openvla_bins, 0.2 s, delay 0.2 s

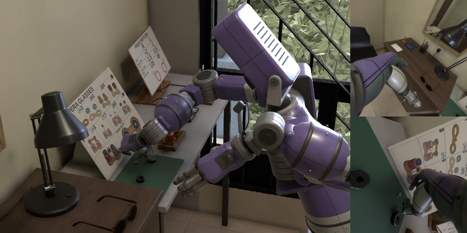R -143 141 2124, 15 45 88, -97 -9 22, 15, tips 18 26 107, 17 68 108, 6 43 74, -10 40 66. L 51 129 1411, -38 29 88, 72 -51 48, 96, tips 15 12 123, 21 -106 124, 4 -106 125, -13 -107 122. Base. Camera 1169, -2 -88 -48

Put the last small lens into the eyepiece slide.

128 139 134 128 128 128 40 128 128 128 128 128 128 128 128 128 128 128 128 128 128 128 128 128 128 255 128 128 128 128 128 128 128 128 128 128 128 128 128 128 128
